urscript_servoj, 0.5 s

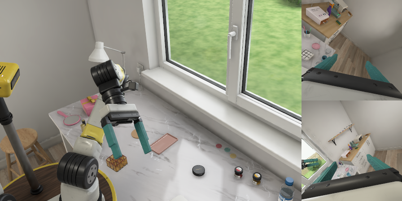R joints 35 -18 -14 121 66 87 89, 414 -240 1336, 67 70 -23, 63 -71 -32, 110. L joints -53 -58 -20 123 -43 66 -127, 369 260 1330, 79 -19 -59, 13 -88 46, 105. Camera 958 -18 1906, -72 44 -54, 57 82 -10
servoj([0.6082, -0.3099, -0.2525, 2.1085, 1.1444, 1.5246, 1.5518]) # right
rq_move(0) # right
servoj([-0.9319, -1.0071, -0.3423, 2.1405, -0.7497, 1.1481, -2.2213]) # left
rq_move(12) # left

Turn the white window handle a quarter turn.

servoj([0.6080, -0.3105, -0.2518, 2.1077, 1.1448, 1.5237, 1.5534]) # right
servoj([-0.6864, -1.1048, -0.3091, 2.1129, -0.8370, 1.2498, -2.1475]) # left
rq_move(21) # left
